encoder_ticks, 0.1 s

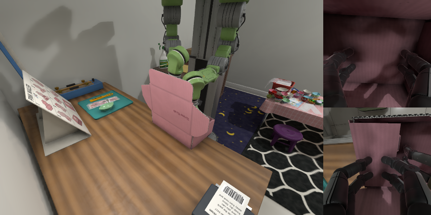R joints -45 7 69 25 37 -128 1, 471 124 880, 7 -13 -99, 4 99 -12, 17, tips 18 -17 147, 18 16 147, -18 17 146, -18 -16 147. L joints 9 -26 73 52 41 -121 -59, 474 258 797, 1 0 -100, 2 100 0, 93, tips 18 54 147, 18 -55 146, -18 -55 146, -18 54 147. Torso joints 695. Base. Camera 964 565 1287, -59 -60 -54, -71 71 -1
1536,2132,2832,2332,2468,587,2063,17,18,-17,147,18,16,147,-18,17,146,-18,-16,147,2153,1747,2884,2637,2519,677,1378,93,18,54,147,18,-55,146,-18,-55,146,-18,54,147,695,0,0,2048

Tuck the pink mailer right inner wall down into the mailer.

1510,2060,2852,2408,2389,625,2051,23,18,-20,147,18,22,147,-18,20,147,-18,-20,147,2152,1754,2869,2632,2511,690,1372,78,18,54,146,18,-50,147,-18,-55,147,-18,54,147,695,0,0,2048
